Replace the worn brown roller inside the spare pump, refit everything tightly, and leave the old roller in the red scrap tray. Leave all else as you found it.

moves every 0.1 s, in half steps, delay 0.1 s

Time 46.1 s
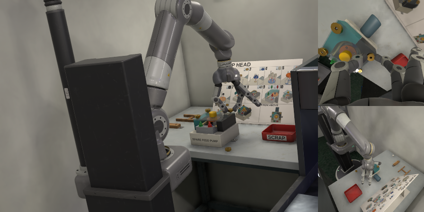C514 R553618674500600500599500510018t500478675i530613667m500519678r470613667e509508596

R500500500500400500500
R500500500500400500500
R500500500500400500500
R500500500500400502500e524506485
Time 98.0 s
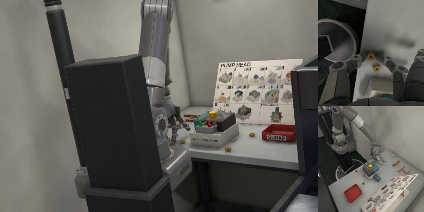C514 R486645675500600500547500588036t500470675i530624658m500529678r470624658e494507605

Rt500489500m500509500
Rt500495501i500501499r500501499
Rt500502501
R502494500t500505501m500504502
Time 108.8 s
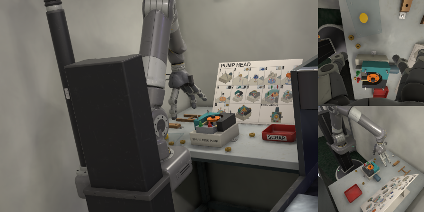C514 R511616687500600500561500579130t500421676i530625657m500575679r470624658e497505598

R571500472t500510502i500496503m500485502r500498502
R559500477t500501500i500499500m500500499r500501499
R547500483t500506501i500498502m500491501r500499500
R531500489t500498499i500502498m500508499r500502498
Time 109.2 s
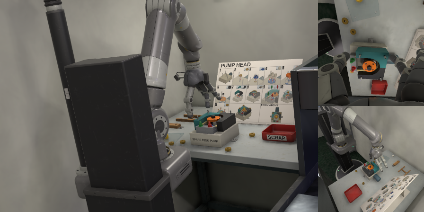C514 R524616682500600500561500579120t500425677i530623658m500569679r470622659e500505596

Rt500498499r500503497
R500500498r500503497
Rm500503499r500505496
Ri500503497
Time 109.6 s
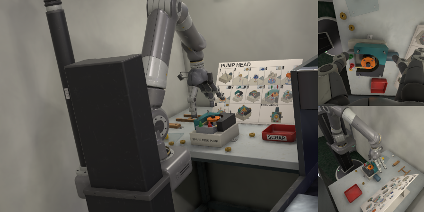C514 R526616681500600500561500579127t500424676i530619662m500574679r470621661e501505595

Ri500503497r500503497
Ri500503497r500504497
Ri500503497
Ri500503497
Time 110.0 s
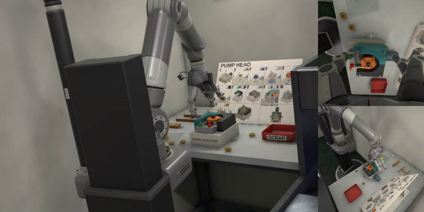C514 R526616681500600500561500579127t500424676i530617663m500575678r470623658e501505596

Rr500501499
Ri500505496
R502508500
R501522502
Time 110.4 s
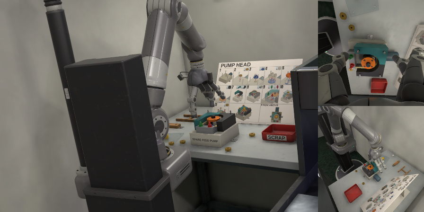C514 R526616681500600500561500579128t500424676i530618663m500575678r470625657e501505596

R501530502i500505496
R500530502i500504496
R500526500
R500520500i500504496
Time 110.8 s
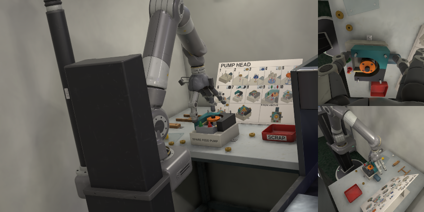C514 R526623681500600500561500579128t500424676i530621660m500575678r470624657e503507598

R500512500i500503497
hold
hold
Ri500503497
hold
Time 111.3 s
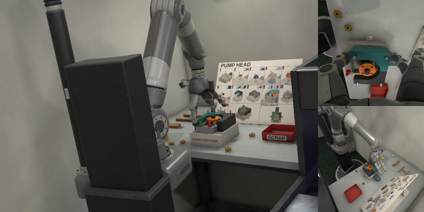C514 R526625681500600500561500579128t500424676i530619662m500575678r470624657e503507599

Rt500505500i500505495m500495500
hold
Rm500495500
Rm500495500
Rt500502500m500495500
Rt500502500m500495500
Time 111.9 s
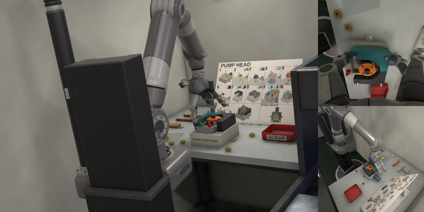C514 R526625681500600500561500579117t500428676i530619662m500568678r470624657e503507599

Rt500503500m500495500
Rt500498500m500495500
Rt500503501i500505496m500493501r500499501
Rt500512501i500502499m500481500r500494505
Rt500522501i500498502m500470499r500493506
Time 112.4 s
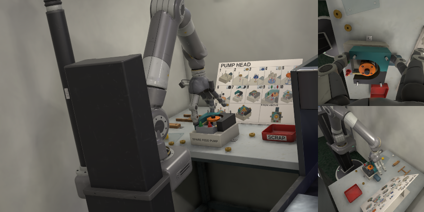C514 R526625682500600500561500579113t500428676i530620661m500564678r470624657e503507599

Rt500523501i500493506m500468498r500493506
R500488500t500524500i500492506m500466497r500492506
R500466500i500491506r500492506
R500438500i500494504r500492506
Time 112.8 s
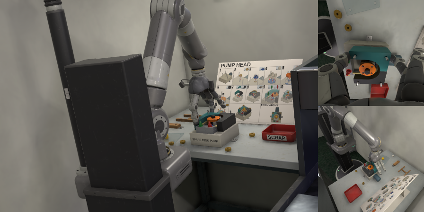C514 R526623681500600500561500579109t500431676i530613667m500563678r470615665e502506598

R500414500i500498501r500492505
R488416514500494500500r500492505
R464440537500484500500
R448484555500476500500r500494503e508514529
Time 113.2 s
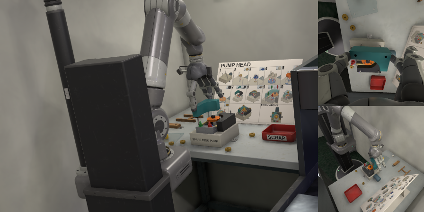C514 R524606684500600501558499581109t500431676i530603673m500563678r470606671e498503595

R442532560498474500500
R451566550500476500500i500505497r500495502
R464584537500482500500r500495502
R479586520502488500500r500495502
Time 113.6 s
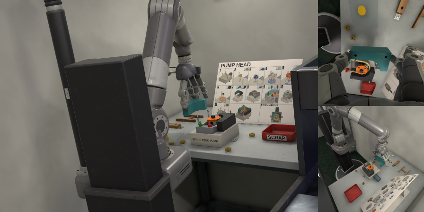C514 R512615695500600499542501591109t500431676i530604673m500563678r470600674e502510606

R489580510
R495568505
R498556501
R498544500
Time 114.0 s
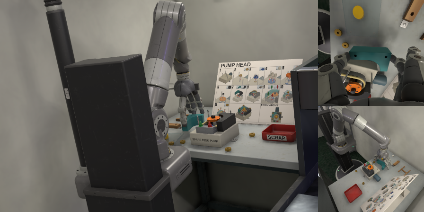C514 R510632698500600500539500592109t500431676i530608671m500563678r470596676e505515612

R500532498
R500518500
R500506500
hold
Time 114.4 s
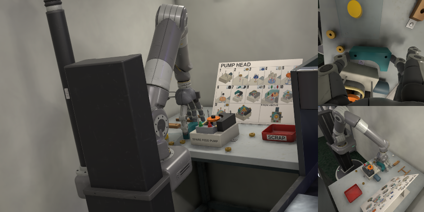C514 R510638698500600500539500592109t500431676i530608671m500563678r470596676e506517614

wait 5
R500500498t500511501m500482500
Rt500499500m500500501
R500500500t500499500m500502500
Rt500498500m500503500
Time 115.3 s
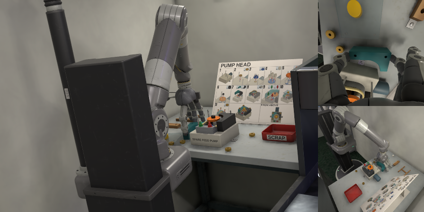C514 R510638698500600500539500592113t500429676i530608671m500565678r470596676e506517614

Rt500497501m500503500
Rt500497501m500503500
Rt500497501i500501499m500503500r500502499
Rt500497500i500508494m500507500r500514492
R500490500t500499500i500511492r500517491
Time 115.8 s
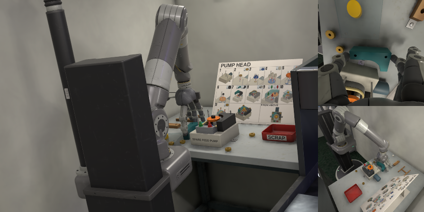C514 R510638698500600500539500592120t500425676i530607671m500569678r470596675e506517614

R500472500i500511492r500516490
R508460492r500514490
R520462478t500499500i500509492r500513490
R528474470i500505495r500509493
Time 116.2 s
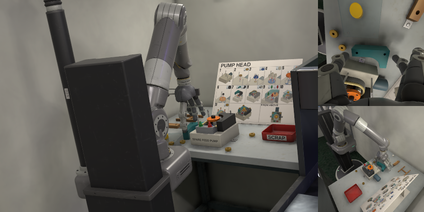C514 R511632696500600501539500592127t500424677i530617663m500574678r470616664e504513610

R533490467498498500500i500506494r500506496
R524498475r500503498
R511500490
R502500499i500502499
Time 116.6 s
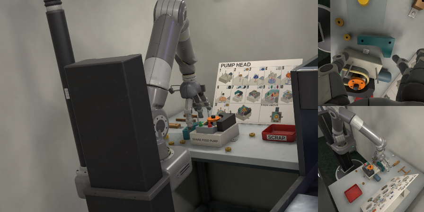C514 R517630690500600500538500592127t500423676i530623658m500574678r470625657e505511606

hold
hold
R500488500t500508500m500492500
R500476500t500512500m500489500
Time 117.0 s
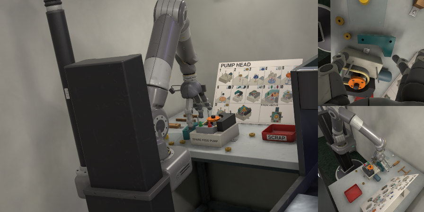C514 R517630690500600500538500592127t500423676i530625657m500574678r470625657e505511606

R501464496m500489500
R503458495t500508500m500489500e499488479
R508448492m500489500e496486474
R516444485t500504500m500489500
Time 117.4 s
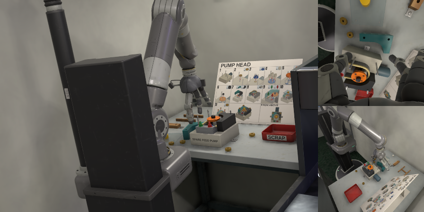C514 R517621690500600500538500592103t500435676i530625657m500561678r470625657e503508601

R522446476t500506500m500488500
R530452468t500508500m500488496
R536466461t500509499m500488491
R538478460t500509499m500488485
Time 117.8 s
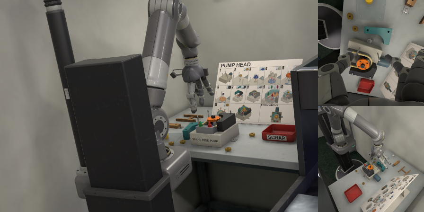C514 R523610684500600500538500592082t500440676i530625657m500546676r470625657e501504594

R538492460t500509499m500488485
R536502461t500509497m500489490
R530514468t500512490m500490496
R522524476t500512486m500494499
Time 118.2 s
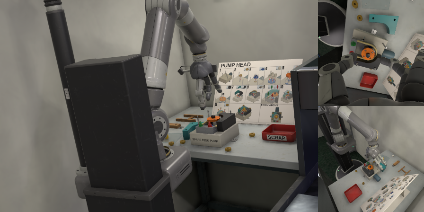C514 R531609675500600500538500592057t500450675i530625657m500531661r470625657e500502589

R514530485t500512485m500495500
R508532492t500511490m500495500
R505528495t500508495
R502524499t500506499
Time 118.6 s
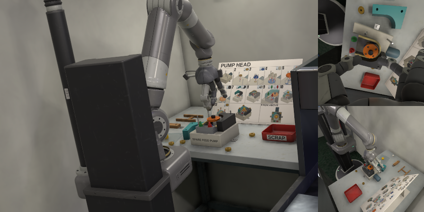C514 R534615672500600500538500592035t500466659i530625657m500525660r470625657e503503590

R500514500t500505500
Rt500505501
Rt500504500m500498499
Rt500506498i500497502m500493497r500498502
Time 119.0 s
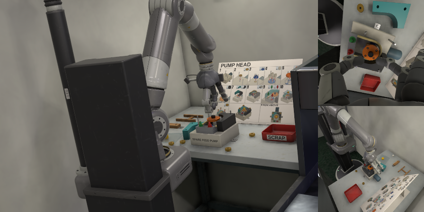C514 R535618672500600500538500592028t500472658i530625657m500523660r470625657e503504590

Rt500501499i500499500m500498499r500500499
Rt500504498i500498502m500494497r500498502
Rt500501501i500502498m500504502r500502498
Rr500504496
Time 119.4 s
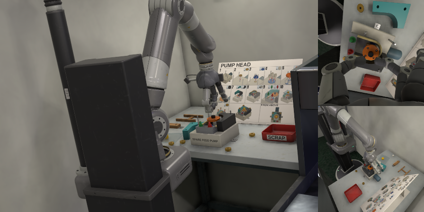C514 R535618672500600500538500592019t500475657i530624658m500518658r470621660e503504590

Rr500503497
Rr500503497
R500502500i500503497r500504496
R500518500i500503497
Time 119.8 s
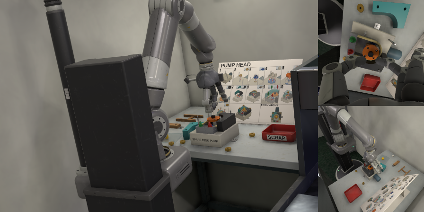C514 R535618672500600500538500592023t500476658i530619662m500522660r470622660e503504590

R500534500i500503497
R500534502i500506495
R500524502502500500500
R500512500
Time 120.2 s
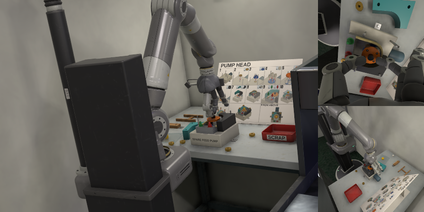C514 R534624672500600500538500592023t500476658i530620662m500522660r470622660e505505593

hold
hold
hold
Rt500505500m500495500r500503497
hold
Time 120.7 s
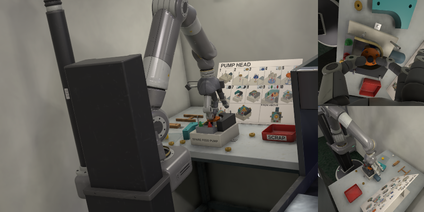C514 R535625672500600500538500592023t500476658i530624657m500522660r470622660e506505593

Rm500495500
Rt500499500m500495500
R500500500m500495500
Rm500495500
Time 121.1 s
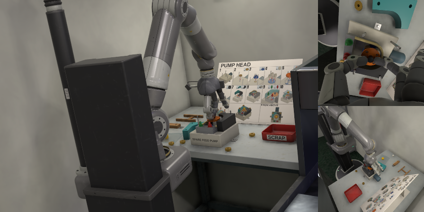C514 R535625672500600500538500592015t500478658i530624657m500516661r470621660e506505593

Rt500507496i500498501m500488493r500502498
Rt500516491i500495504m500477484r500498501
Rt500522487i500492507m500469476r500495504
Rt500519489i500492506m500472479r500493505
Rt500520489i500492506m500469478r500495504
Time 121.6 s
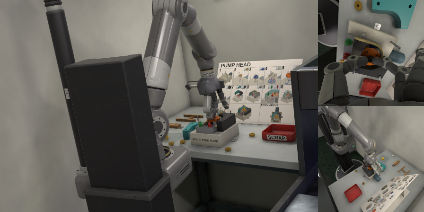C514 R535625672500600500538500592010t500480657i530619662m500514659r470615666e506505593

R500498500t500520488i500492506r500497502
R500496500i500492505m500468477r500499500
R500494500i500492505m500468476r500499500
R500492500t500520487i500492505r500497502
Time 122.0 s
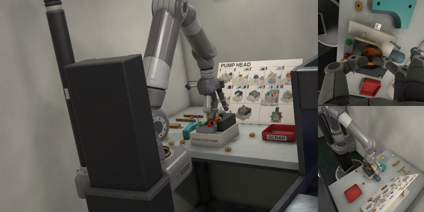C514 R535625672500600500538500592010t500481657i530609669m500514660r470608670e505505592

R500490500i500492505m500468475r500493504
R500488500
R500486500r500496502
R500484500r500497502
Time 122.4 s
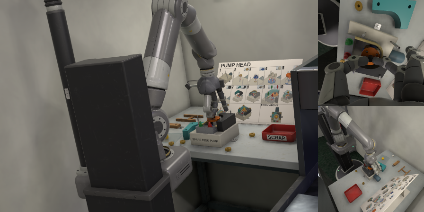C514 R535624672500600500538500592008t500481658i530600674m500513661r470602673e505505592

R500492498t500523485m500466474r500496502
R500498500
R500496500r500499500
R500494500r500499500
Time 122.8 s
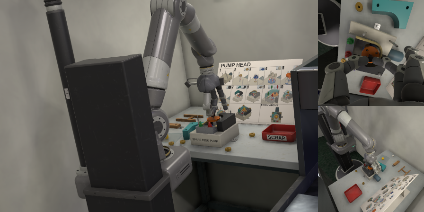C514 R535622672500600500538500592008t500482659i530600675m500513661r470598675e504504591

R500494500
R500494498r500497501
hold
R500500500r500497501
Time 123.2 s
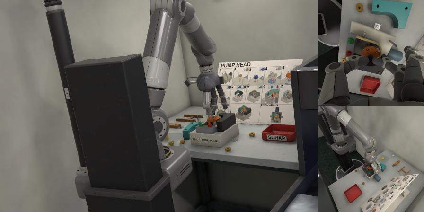C514 R535620672500600500538500592008t500482659i530600675m500513661r470597675e504504591

hold
hold
Rt500523484i500515491r500515492
Ri500519488r500520489
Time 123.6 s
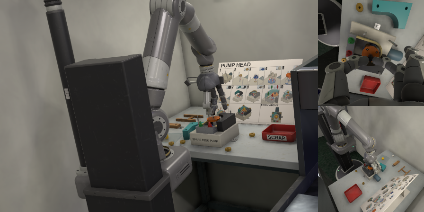C514 R534621672500600500538500592008t500482659i530602674m500513661r470597675e504504591

Rr500520488
Ri500510492r500519486
Ri500507494r500515488
Ri500507494
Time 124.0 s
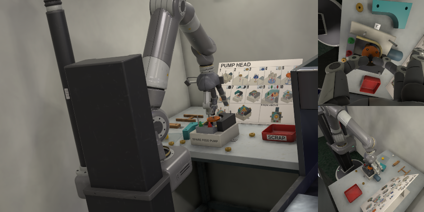C514 R535621672500600500538500592008t500482659i530617664m500513661r470622659e504504591

Ri500507494
Ri500507494r500501499
hold
hold
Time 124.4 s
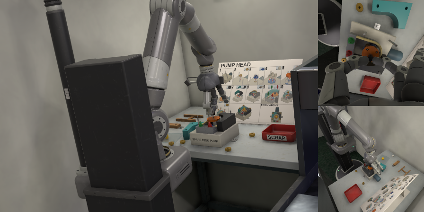C514 R535621672500600500538500592008t500482659i530624658m500513661r470626656e504504591

R493484513500506500500
R481470528500514500500
R462478555500522500500
R447494582500530500500
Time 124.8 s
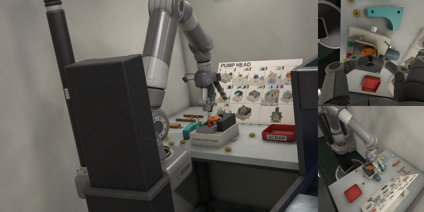C514 R530616679500600501548499588008t500482659i530625657m500513661r470626656e503505594

R438504596498534500500e507530565
R434508597500536500500
R436520596502536500500
R439534592500536500500
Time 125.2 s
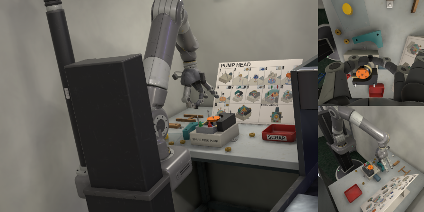C514 R516618700500600500570500571008t500482659i530625657m500513661r470626656e503513610

R445554584500536500500
R453570569502534500500
R468578548502530499500
R482578531502526499500
